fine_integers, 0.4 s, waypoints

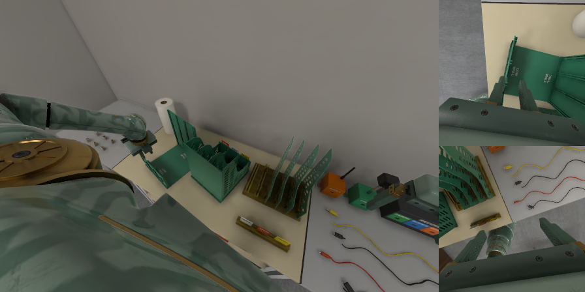R 406 -234 386, 0 0 -100, 0 -100 0, 110. L 238 579 203, 4 26 -96, 99 -12 1, 28. Base. Head 36 48. Camera 87 46 740, 54 39 -74, 59 -81 0
40648,-23391,38602,31411,-2,-22,11000,23756,57923,20335,-22079,-19668,-3067,2814,0,0,0,6285,8378

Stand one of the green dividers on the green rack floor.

40681,-23386,38618,31415,3,-12,11000,29616,49838,30236,-23155,-18476,-3093,2814,4,0,2,6281,8379
